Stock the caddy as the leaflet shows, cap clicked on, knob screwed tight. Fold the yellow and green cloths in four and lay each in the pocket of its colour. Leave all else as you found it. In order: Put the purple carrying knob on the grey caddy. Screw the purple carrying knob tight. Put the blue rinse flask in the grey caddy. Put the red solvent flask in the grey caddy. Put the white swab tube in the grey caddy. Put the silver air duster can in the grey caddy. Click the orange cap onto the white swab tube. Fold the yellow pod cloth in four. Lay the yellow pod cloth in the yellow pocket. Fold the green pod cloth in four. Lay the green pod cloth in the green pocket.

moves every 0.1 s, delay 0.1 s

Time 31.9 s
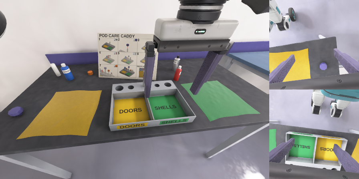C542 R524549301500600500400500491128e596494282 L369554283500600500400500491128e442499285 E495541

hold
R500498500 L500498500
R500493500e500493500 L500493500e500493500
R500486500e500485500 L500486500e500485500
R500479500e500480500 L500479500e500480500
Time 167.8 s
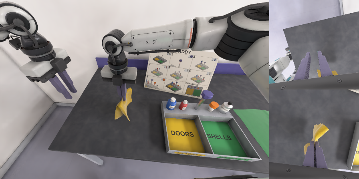C546 R484596325501600499599499486003e555517305 L430580319500600501516499599024e378519264 E495546

R530501480500499500500
R538502474500498500500
R542502472500498500500
R542502471499498500500
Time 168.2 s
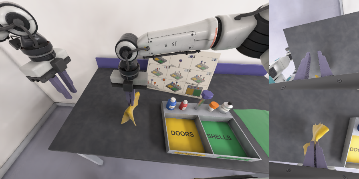C546 R496597317500600501599500488003e569514304 L430580319500600501516499599024e378519264 E495546

R543502471
R544503472499498499500e541496484
R544505477
R543506483
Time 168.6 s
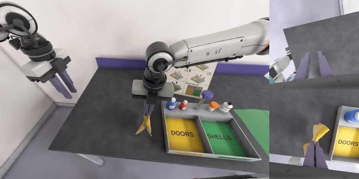C546 R515598305499600501600501490003e588513298 L430580319500600501516499599024e378519264 E495546

R542508488
R541510493
R539512496500500500500
R536514497
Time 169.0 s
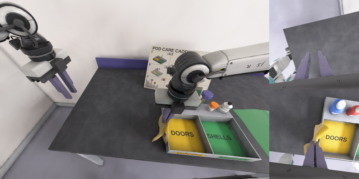C546 R533601299500600500600500491003e606516289 L430580319500600501516499599024e378519264 E495546

R531515497500500502500e531512472
R527516497501500505500
R525517498501500506500
R524519498500500505500
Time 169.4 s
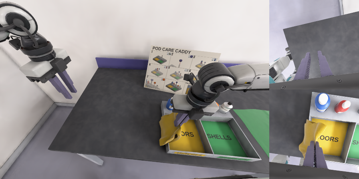C546 R549609298494600501599506491003e624525272 L430580319500600501516499599024e378519264 E495546

R523520498500500505500
R522519499501500506500
R522520498501500506500
R522520498501500505500
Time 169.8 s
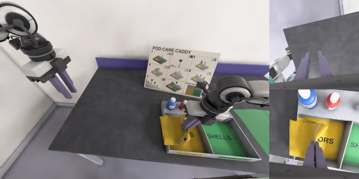C546 R558616297486599501599514491003e630532260 L430580319500600501516499599024e378519264 E495546

R522520498501500505500
R522520498501500505500
R520518499501500505500
R516515499500500504500
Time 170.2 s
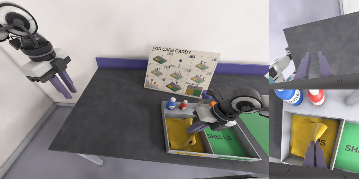C546 R568626296477597502597523492003e636538243 L430580319500600501516499599024e378519264 E495546

R509508499
hold
hold
hold
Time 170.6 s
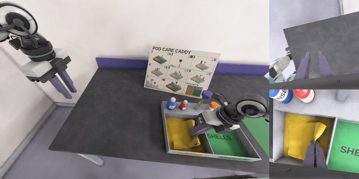C546 R571629296474596503596526492003e636539241 L430580319500600501516499599024e378519264 E495546

R500500500500500500500
hold
hold
L500500500
R501501500500500499511
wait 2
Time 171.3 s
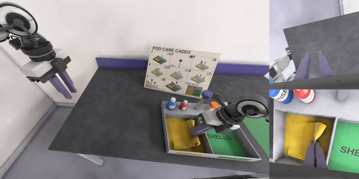C546 R571629296474596503596527492003e636539241 L430580319500600501516499599024e378519264 E495546

hold
hold
R499499501500500500500
R499499500
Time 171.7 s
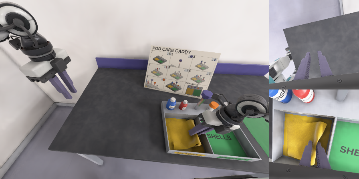C546 R572629296474597503596526492014e636539241 L430580319500600501516499599024e378519264 E495546

hold
R500500500
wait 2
R502491500
R505480499
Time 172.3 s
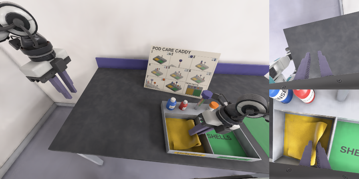C546 R572628296474596503596526492014e636539241 L430580319500600501516499599024e378519264 E495546

R507468499
R508459499
R505457499
R501461500
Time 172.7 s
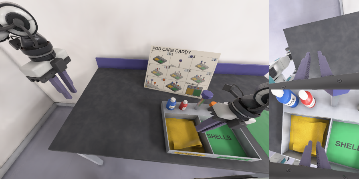C546 R575613296474596503596526492014e636540234 L430580319500600501516499599024e378519264 E495546

R494471501
R489481501
R492490501
R497497500
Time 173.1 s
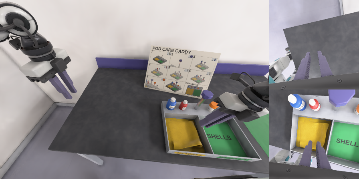C546 R572602296474597503596526492014e637539235 L430580319500600501516499599024e378519264 E495546

hold
hold
B500500499
B499500494
B498500487
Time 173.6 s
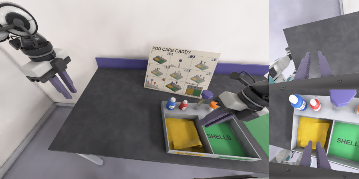C546 R572602296474596503596526492014e637539235 L430580319500600501516499599024e378519264 E495546

B497500480
L501500500 B496500473
B496500466
R501500500 B495500460
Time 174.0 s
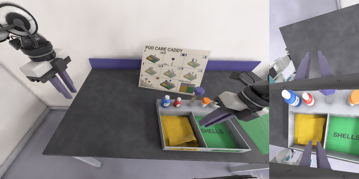C546 R572602296474596503596526492014e636539238 L430580319500600501516499599024e378519263 E495546

B494500454
B493501449
R500500499 B492501444
L500500500 B491501439
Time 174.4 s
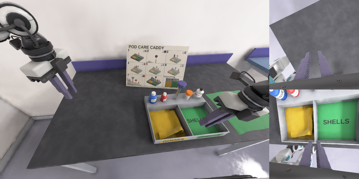C546 R572602296474596503596526492014e637539235 L430580319500600501516499599024e378519264 E495546

L501500500500501500500 B491500434
B491500429
R501500500 B490501426
B490501423
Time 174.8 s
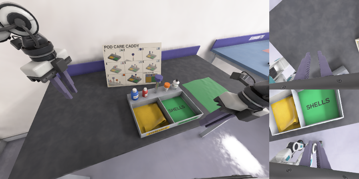C546 R572602296474596503596526492014e636539239 L431580319500600500517500599024e377519262 E495546

B489501421
L500500501 B489501419
B489501418
B489501417
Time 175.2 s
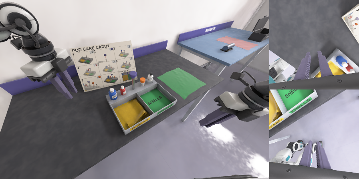C546 R572602296474596503596527492014e636539240 L431580319500600500517500599024e377519261 E495546

B489501416
B489500416
B489500418
B489501420
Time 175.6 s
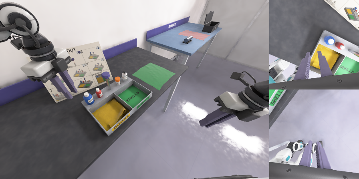C546 R572602296474596503596526492014e636539240 L431580319500600500517500599024e377519262 E495546

B489501421
B489501423
B490501427
B491501431
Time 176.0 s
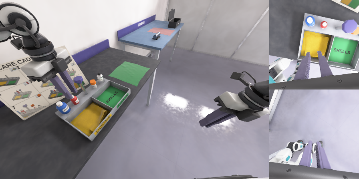C546 R572602296474596503596527492014e636539239 L431580319500600500517500599024e377519262 E495546

B491500435
B492500440
B493500445
R499500500 B493500450
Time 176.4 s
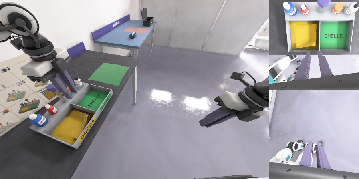C546 R572602296474596503596527492014e636539238 L431580319500600500517500599024e377519263 E495546

L499500500 B494500455
B495501461
B496501468
L499500500 B496500475
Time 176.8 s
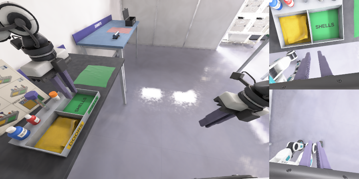C546 R572602296474596503596526492014e636539235 L430580319500600500517500599024e379519265 E495546

L499500499 B497500482
R500500500 B498500488
R499500501 L499500500500499500500
B503500498
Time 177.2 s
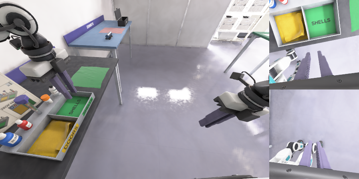C546 R572602296474596503596526492014e636539236 L430580319500600501517499599024e378519264 E495546

B509500498
B516500495
B523500493
B529499490
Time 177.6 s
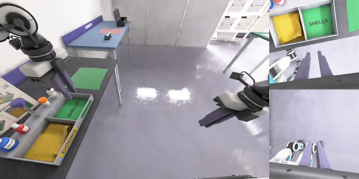C546 R572602296474596503596526492014e636539235 L430580319500600501516499599024e378519263 E495546

B535499488
B541500487
B547500486
B552499484
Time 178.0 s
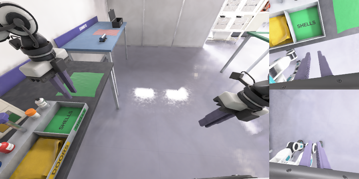C546 R572602296474596503596526492014e637539234 L430580319500600501516499599024e378519261 E495546

B556499482
B560499480
R500500500 B563499479
B566498479
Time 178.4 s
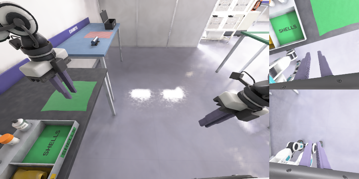C546 R572602296474596503596526492014e637539236 L430580319500600501516499599024e378519265 E495546

B568498479
B570499478
B572499477
R500500500 L500501500 B572498477
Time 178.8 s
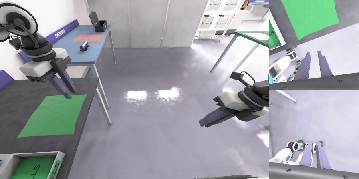C546 R572602296474596503596526492014e637539236 L430580319500600500516500599024e378519265 E495546

B572498477
B571499477
B569499478
B567499479
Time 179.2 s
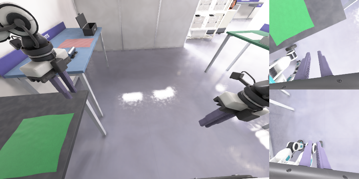C546 R572602296474596503596526492014e637539233 L430580319500600500516500599024e378519260 E495546

B564499479
B561499480
B557499482
B552499483
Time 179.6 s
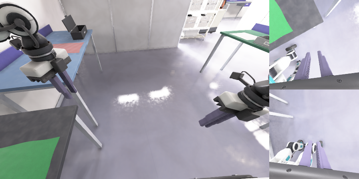C546 R572602296474596503596526492014e637539233 L430580319500600500516500599024e378519260 E495546

B547499485
L500499499 B542499487
B537499488
B531500490
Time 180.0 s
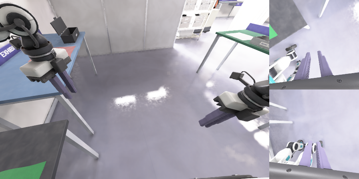C546 R572602296474596503596526492014e636539234 L430580319500600500516500599024e378519262 E495546

B524500492
B517500495
B511500497
hold
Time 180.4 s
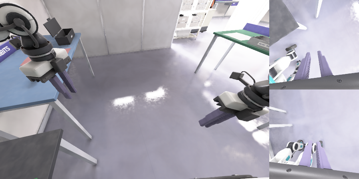C546 R572602296474596503596526492014e636539235 L430580319500600500516500599024e378519264 E495546

B501500503
B500500509
B500500517
B500500524
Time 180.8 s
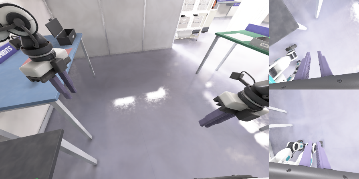C546 R572602296474596503596526492014e636539235 L430580319500600500516500599024e379519265 E495546

R499500501 L499500500 B500500530
B500500536
B500500543
B500500549
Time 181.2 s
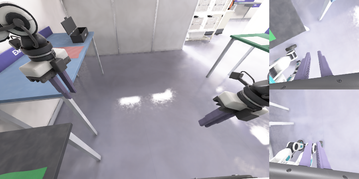C546 R571602296474596503596526492014e637539233 L430580319500600500516500599024e379519266 E495546

B500500555
R499500500 L499500499 B500500560
B500500564
B500500568
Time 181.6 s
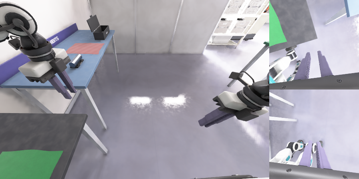C546 R571602296474596503596526492014e637539233 L430580319500600501516499599024e379519267 E495546

B500500572
B500500575
B500500578
B500500581
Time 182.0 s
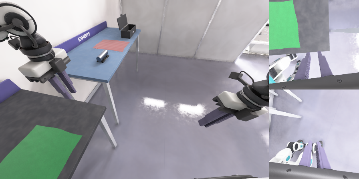C546 R571602296474596502596526492014e637539232 L430580319500600501516499599024e380519268 E495546

B500500582
B500500583
B500500583
B500500583
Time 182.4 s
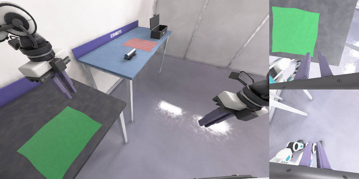C546 R571602296474596502596526492014e637539232 L430580319500600501516499599024e380519268 E495546

B500500583
B500500582
B500500579
B500500576
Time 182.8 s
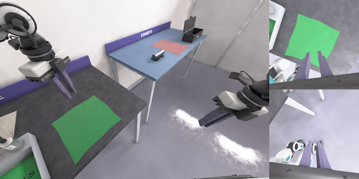C546 R571602296474596502596526492014e637539232 L430580319500600501516499599024e380519268 E495546

B500500574
B500500571
B500500566
B500500561
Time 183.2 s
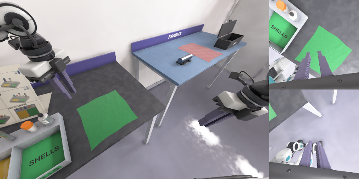C546 R571602296474596502596526492014e637539233 L430580319500600501516499599024e379519267 E495546

B500500557
B500500552
B500500546
L501500500 B500500540
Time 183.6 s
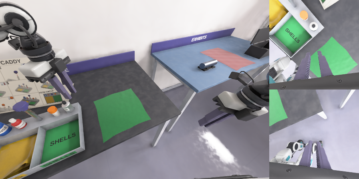C546 R571602296474597502596526492014e637539234 L430580319500600501516499599024e379519266 E495546

R501500500 B500500533
B500500527
B500500520
B500500513
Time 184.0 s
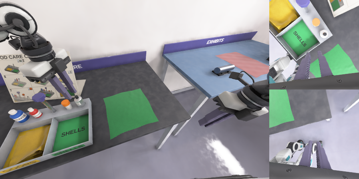C546 R571602296474596503596526492014e636539236 L430580319500600501516499599024e378519264 E495546

R501500499 L501500501 B500500506
hold
hold
hold
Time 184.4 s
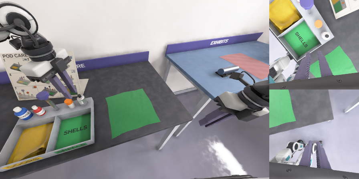C546 R572602296474596503596526492014e636539235 L430580319500600500516500599024e378519264 E495546

hold
E505500
E525500
E555500
E582500
E592500
